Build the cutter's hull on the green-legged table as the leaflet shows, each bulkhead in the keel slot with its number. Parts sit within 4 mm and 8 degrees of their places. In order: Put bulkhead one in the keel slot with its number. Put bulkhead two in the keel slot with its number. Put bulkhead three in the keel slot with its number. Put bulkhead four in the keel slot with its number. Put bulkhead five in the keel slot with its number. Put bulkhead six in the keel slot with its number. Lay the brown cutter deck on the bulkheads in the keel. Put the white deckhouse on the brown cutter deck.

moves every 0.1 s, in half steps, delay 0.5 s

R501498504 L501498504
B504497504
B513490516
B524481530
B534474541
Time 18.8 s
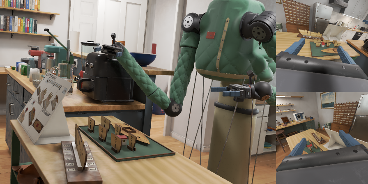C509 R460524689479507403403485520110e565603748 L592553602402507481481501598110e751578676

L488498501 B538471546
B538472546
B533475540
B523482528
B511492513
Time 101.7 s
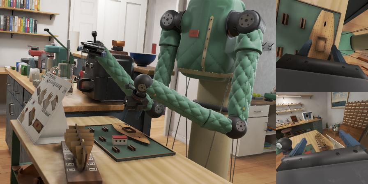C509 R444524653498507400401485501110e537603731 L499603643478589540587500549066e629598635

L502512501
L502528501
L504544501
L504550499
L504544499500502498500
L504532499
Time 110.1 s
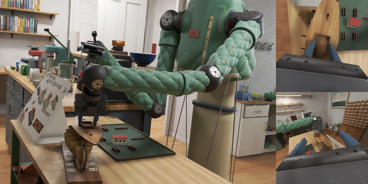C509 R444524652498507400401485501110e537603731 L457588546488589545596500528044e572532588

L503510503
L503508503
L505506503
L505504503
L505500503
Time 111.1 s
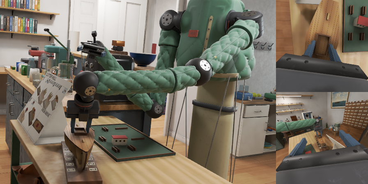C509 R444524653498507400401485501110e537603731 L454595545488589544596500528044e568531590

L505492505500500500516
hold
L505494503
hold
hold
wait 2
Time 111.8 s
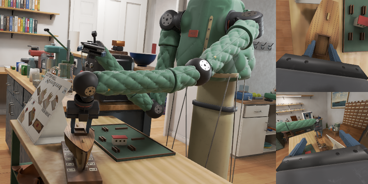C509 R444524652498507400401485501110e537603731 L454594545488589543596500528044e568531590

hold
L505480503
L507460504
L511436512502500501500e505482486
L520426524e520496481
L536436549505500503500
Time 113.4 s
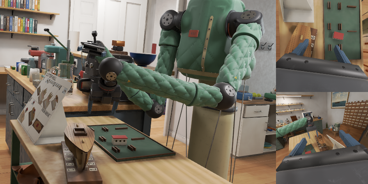C509 R444524653498507400401485501110e537603731 L474581575484584552596500528086e599558589

L534548547
L521540528
L509528512502500500500
L503516503
hold
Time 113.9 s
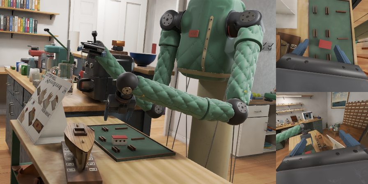C509 R444524653498507400401485501110e537603731 L487594595482580558596500529086e616574599

hold
hold
L502510501
L502526501
L503542503
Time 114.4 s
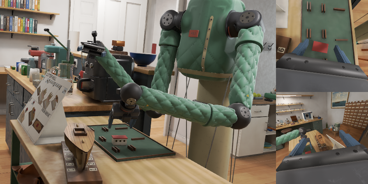C509 R444524652498507400401485501110e537603731 L490601599483579559596500529086e619577602

L502548501500500502500
L502542501
L502530501
L502514501
hold
hold
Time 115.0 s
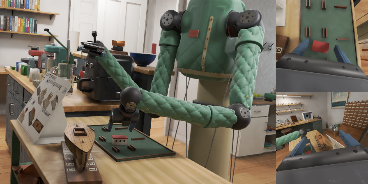C509 R444524652498507400401485501110e537603731 L490608599483579559596499529086e620579604

L502496501500500500460
L502496501500500500460
L502498501500500500460
L500498502500500500460
L500498502500500500490
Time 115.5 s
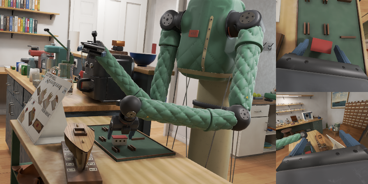C509 R444524652498507400401485501110e537603731 L490614599482579559596500529086e620580605

L502498501498500500490
L502498501498500500490
L502498501500500500500
hold
hold
hold
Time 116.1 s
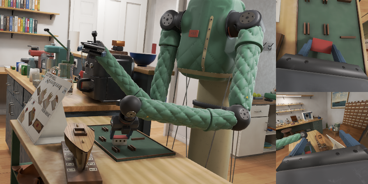C509 R444524652498507400401485501110e537603731 L490614599482579559596500529065e620579605

L502486501
L502474501
L500460500
L500456500
L502460501
L502470501
hold
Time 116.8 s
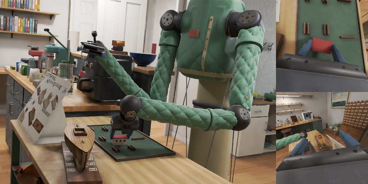C509 R444524652498507400401485501110e537603731 L490612599482579559596500529065e620579604

hold
hold
hold
L497480495500494500500
L491462488500488500500
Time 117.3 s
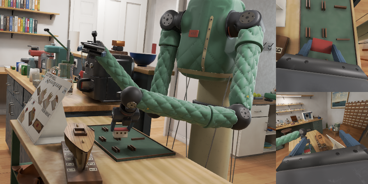C509 R444524652498507400401485501110e537603731 L490604599482579559596500529065e620578603

L482440478500478500500e486484485
L476428469500470500500
L470420460500464502500
L467426458500462502500
L467438457500462500500
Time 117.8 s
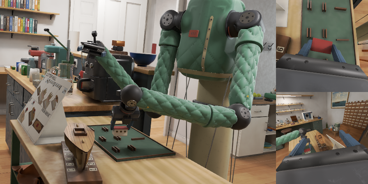C509 R444524652498507400401485501110e537603731 L489600597480579558594500533065e619577602

L469452456500462500500
L469466458500462500500
L469476456500460500500
L469486456498460500500
L468492454498460500500
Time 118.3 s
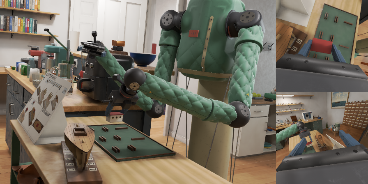C509 R444524652498507400401485501110e537603731 L481582587463579549580500560065e616574599

L471496456500462502500
L471498456500462502500
L471498456498462500500
L471496456498462500500
L472498453500460500500
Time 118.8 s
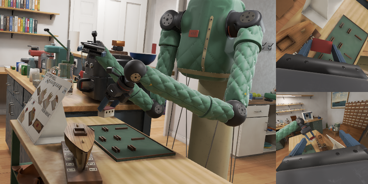C509 R444524652498507400401485501110e537603731 L472577575448579533554500584065e613574600

L472498453500460500500e468490506
L473498455498460500500e468488504
L472498453498460500500e463490509
L475498455498462500500e449498527
L475498457498464500500e436502542
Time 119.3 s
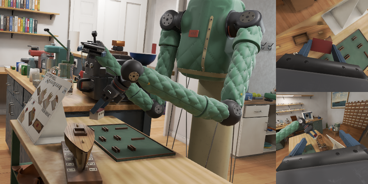C509 R444524652498507400401485501110e537603731 L464578562440578514522499598065e608574603

L479502464498466500500e436504548
L480506470500472500500e437502548
L489510480500482500500e452500538
L496514491498490500500e468500528
L501510496e481498515
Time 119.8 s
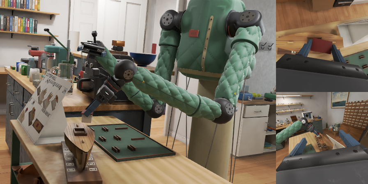C509 R444524652498507400401485501110e537603731 L457578550438578493487499599065e598574608

L504502499500498500500
hold
hold
L502498501e486494503
L502500501e482496511
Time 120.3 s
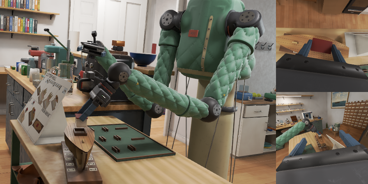C509 R444524653498507400401485501110e537603731 L453581545440578483472500596065e590576618

Le483496508
L504498499
hold
hold
hold
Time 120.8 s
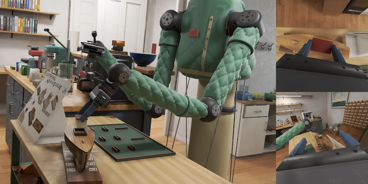C509 R444524653498507400401485501110e537603731 L453582545440578483472499596065e588576620

L502504500498500499500e486492503
L501512498e480494511
L501516498e477496516
L502514500e477498516
L502512501e477498516
L504512501e479498517
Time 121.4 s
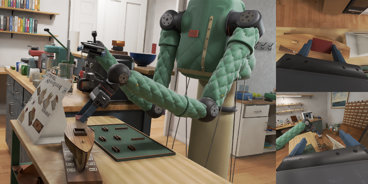C509 R444524652498507400401485501110e537603731 L453582545441579483472500596065e587577621

L504510501e477494516
L504508499e479494513
Le483492506
L502500501
hold
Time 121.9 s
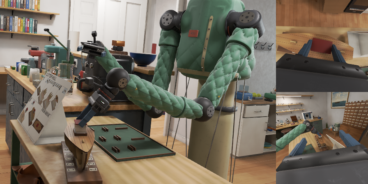C509 R444524653498507400401485501110e537603731 L453587544441579482472500596065e584578627

hold
L504496499500500500514
L504496499500500500517
hold
L502494501
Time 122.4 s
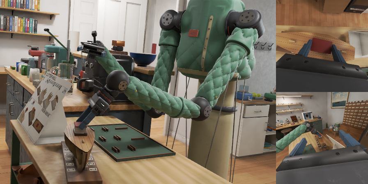C509 R444524653498507400401485501110e537603731 L453588544441579482472500596065e582578630

hold
hold
hold
L504484499
L504468499
L504446501
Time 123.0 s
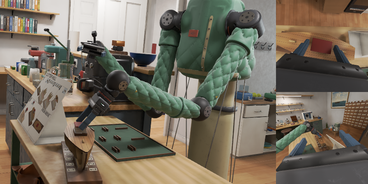C509 R444524653498507400401485501110e537603731 L453588544441579482472500596082e582578630

L509430504
L518414506e487482479
L527410508e492484475
L532406507e492484477
L533412509e491482480
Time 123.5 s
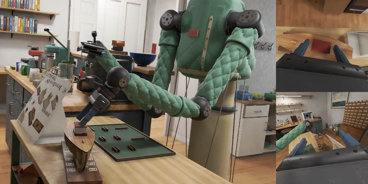C509 R444524652498507400401485501110e537603731 L453583544441579482472500596082e581577629

L529428508
L522442507
L516458506
L511470504
L507484502
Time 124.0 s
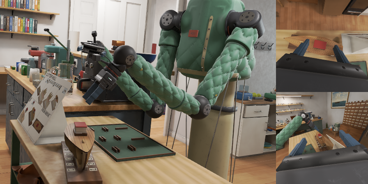C509 R444524653498507400401485501110e537603731 L459560546441578482472501596082e580575626

hold
L504496501
hold
hold
hold
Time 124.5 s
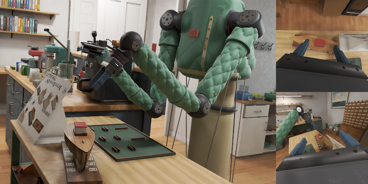C509 R444524653498507400401485501110e537603731 L463551547441579482472500596082e579574625

hold
hold
hold
hold
hold
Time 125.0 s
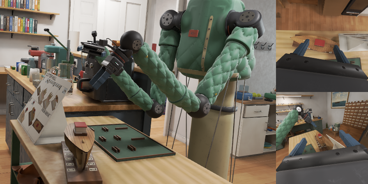C509 R444524653498507400401485501110e537603731 L463551547441579482472500596082e579574625

hold
hold
hold
hold
hold
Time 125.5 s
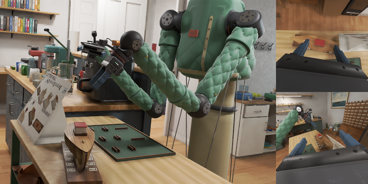C509 R444524653498507400401485501110e537603731 L463551547441579482472500596082e579574625

done
